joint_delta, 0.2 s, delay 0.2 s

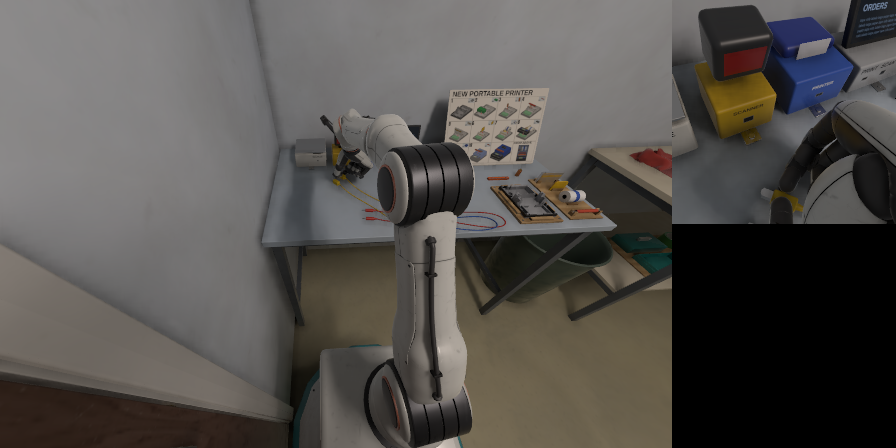R joints -8 27 82 -31 50 62, 790 87 20, 13 37 -92, 65 -74 -20, 0, tips 25 51 155, 26 80 157, 9 64 89, -14 60 80, -31 59 72. Torso joints 346. Base. Camera 22 153 562, 68 -4 -73, -5 -100 0

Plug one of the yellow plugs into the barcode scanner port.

R521507457435578580499t503523488i505479487m500500500r499500500l501500500 B500500500
